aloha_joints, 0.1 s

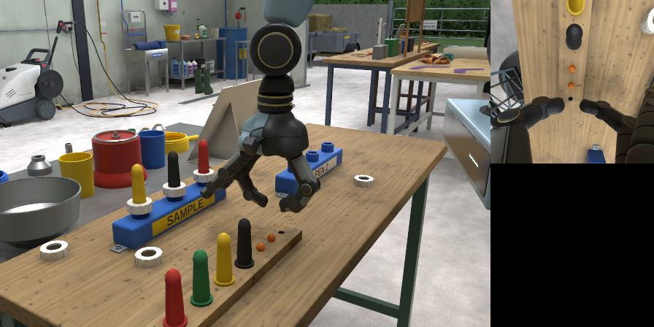R joints -9 26 -1 139 0 15 26, 472 58 84, 0 -1 -100, 95 -31 0, 24, tips 0 -25 158, 30 125 157, 0 23 160, -30 125 157. Torso joints 565. Base. Camera 348 837 425, 21 -93 -31, -98 -22 0
[-0.153, 0.453, -0.011, 2.429, 0.002, 0.265, 0.457, 0.16, 0.000, -0.025, 0.158, 0.030, 0.125, 0.157, 0.000, 0.023, 0.160, -0.030, 0.125, 0.157, 0.565, 0.000, 0.000, 0.000]

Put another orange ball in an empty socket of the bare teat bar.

[-0.166, 0.499, -0.003, 2.424, 0.013, 0.221, 0.467, 0.16, 0.000, -0.025, 0.158, 0.030, 0.124, 0.157, 0.000, 0.022, 0.160, -0.030, 0.124, 0.157, 0.565, 0.000, 0.000, 0.000]
